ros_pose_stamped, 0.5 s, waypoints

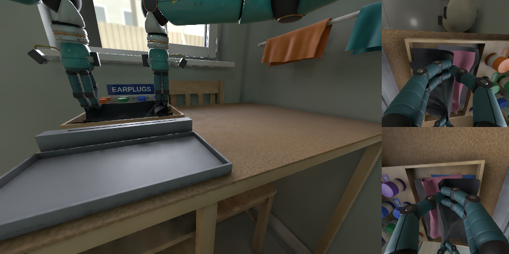R 614 -74 68, 15 1 -99, -99 -2 -15, 0, tips 0 -13 143, 12 -1 145, -12 -1 144. L 607 115 64, 14 0 -99, 99 2 14, 0, tips 0 16 144, 12 4 145, -12 4 144. Base. Head -19 19. Camera 178 -30 123, 90 -31 -32, -32 -95 0
right_pose: {position: {x: 0.6145, y: -0.0740, z: 0.0675}, orientation: {x: -0.714, y: 0.696, z: -0.049, w: 0.055}}
right_gripper: {position: 0.0000}
right_thumb: {thumb_x: 0.0000, thumb_y: -0.0128, thumb_z: 0.1435}
right_index: {index_x: 0.0115, index_y: -0.0006, index_z: 0.1446}
right_middle: {middle_x: -0.0115, middle_y: -0.0009, middle_z: 0.1445}
left_pose: {position: {x: 0.6074, y: 0.1155, z: 0.0642}, orientation: {x: 0.697, y: 0.714, z: 0.050, w: 0.050}}
left_gripper: {position: 0.0000}
left_thumb: {thumb_x: 0.0000, thumb_y: 0.0161, thumb_z: 0.1437}
left_index: {index_x: 0.0115, index_y: 0.0037, index_z: 0.1445}
left_middle: {middle_x: -0.0115, middle_y: 0.0043, middle_z: 0.1445}
base: {forward: 0.0000, left: 0.0000, turn_left: 0.000}
head: {pan: -0.329, tilt: 0.331}

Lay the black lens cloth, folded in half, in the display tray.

right_pose: {position: {x: 0.6252, y: -0.0734, z: 0.0595}, orientation: {x: -0.714, y: 0.696, z: -0.049, w: 0.056}}
right_thumb: {thumb_x: 0.0000, thumb_y: 0.0010, thumb_z: 0.1366}
right_index: {index_x: 0.0115, index_y: -0.0109, index_z: 0.1392}
right_middle: {middle_x: -0.0115, middle_y: -0.0115, middle_z: 0.1388}
left_pose: {position: {x: 0.6182, y: 0.1160, z: 0.0562}, orientation: {x: 0.696, y: 0.714, z: 0.051, w: 0.051}}
left_thumb: {thumb_x: 0.0000, thumb_y: 0.0034, thumb_z: 0.1383}
left_index: {index_x: 0.0115, index_y: 0.0128, index_z: 0.1392}
left_middle: {middle_x: -0.0115, middle_y: 0.0139, middle_z: 0.1393}
base: {forward: 0.0003, left: -0.0005, turn_left: 0.000}
head: {pan: -0.327, tilt: 0.331}
